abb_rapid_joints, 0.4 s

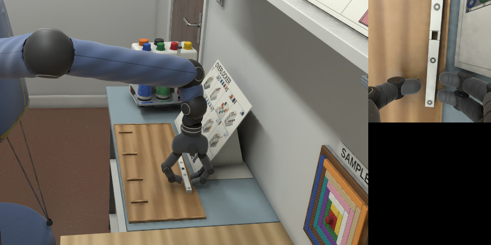R joints 120 43 -129 93 -72 21 126, 820 -384 19, -1 0 -100, 98 19 -1, 26, tips 0 -25 158, 15 24 160, -15 23 160. Torso joints 469. Base. Camera 786 -1751 905, 1 90 -45, 100 3 8
MoveAbsJ [120.0,42.6,-128.7,93.3,-71.7,20.5,125.6], vmax, fine, tool0;
g_MoveTo 26.0;
Set_thumb [0.0,-25.0,158.4];
Set_index [15.2,23.9,159.9];
Set_middle [-15.2,23.1,160.0];
Set_torso [469.2];
Set_base [0.0,0.0,0.0];

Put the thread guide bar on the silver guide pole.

MoveAbsJ [120.0,43.4,-128.6,94.5,-71.6,19.8,126.0], vmax, fine, tool0;
Set_thumb [0.0,-24.7,158.5];
Set_index [15.2,24.0,159.8];
Set_middle [-15.2,23.0,160.1];
